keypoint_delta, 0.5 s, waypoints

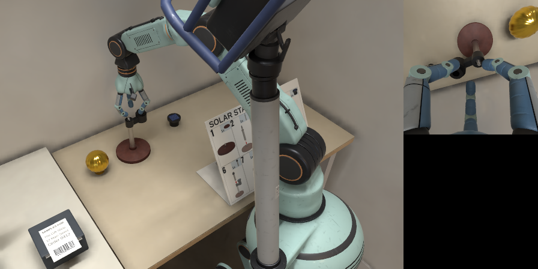R -228 819 1042, -1 100 0, -98 -1 21, 42, tips 0 -29 146, 25 15 146, -25 14 146. Base. Camera 1020, 1 67 74, 100 -2 0

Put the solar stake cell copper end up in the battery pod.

R625503538490499506511500493t500506499i492495499m507495499
